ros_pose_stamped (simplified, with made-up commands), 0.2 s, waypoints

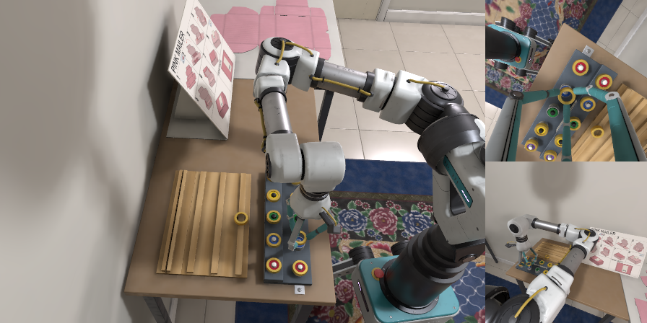R 439 -17 59, 0 0 -100, 99 -17 0, 30, tips 0 -21 198, 20 11 200, -17 12 199. Camera 651 394 907, -10 -61 -79, -99 14 2
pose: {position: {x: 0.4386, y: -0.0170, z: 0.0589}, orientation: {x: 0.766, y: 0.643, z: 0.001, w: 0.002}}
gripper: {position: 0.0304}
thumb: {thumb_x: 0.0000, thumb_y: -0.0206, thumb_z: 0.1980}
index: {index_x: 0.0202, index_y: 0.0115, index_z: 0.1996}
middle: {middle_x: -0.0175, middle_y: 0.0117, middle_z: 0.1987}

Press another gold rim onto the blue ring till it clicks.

pose: {position: {x: 0.4368, y: -0.0169, z: 0.0583}, orientation: {x: 0.765, y: 0.644, z: -0.001, w: 0.000}}
gripper: {position: 0.0154}
thumb: {thumb_x: 0.0000, thumb_y: 0.0066, thumb_z: 0.1882}
index: {index_x: -0.0165, index_y: -0.0127, index_z: 0.1806}
middle: {middle_x: 0.0177, middle_y: -0.0099, middle_z: 0.1814}
